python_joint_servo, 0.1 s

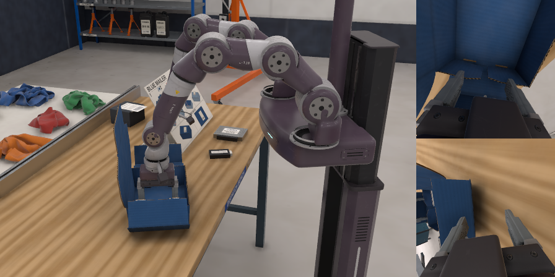R joints 30 59 14 90 -112 -44 87, 477 -264 87, 28 59 -76, 11 -80 -58, 75. L joints -9 44 30 79 -1 27 -81, 485 125 92, 1 1 -100, -100 1 -1, 83. Torso joints 790. Base. Camera 466 1298 821, -10 -91 -41, -99 11 -1
right.servo_j([0.525, 1.030, 0.250, 1.574, -1.952, -0.777, 1.520])
right.gripper.move(0.075)
left.servo_j([-0.150, 0.768, 0.515, 1.379, -0.014, 0.473, -1.420])
left.gripper.move(0.083)
torso.move(0.790)
base.move(0.000, 0.000, 0.000)

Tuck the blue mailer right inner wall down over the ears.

right.servo_j([0.516, 1.096, 0.201, 1.511, -2.099, -0.827, 1.630])
left.servo_j([-0.150, 0.792, 0.515, 1.364, -0.010, 0.476, -1.425])
left.gripper.move(0.084)
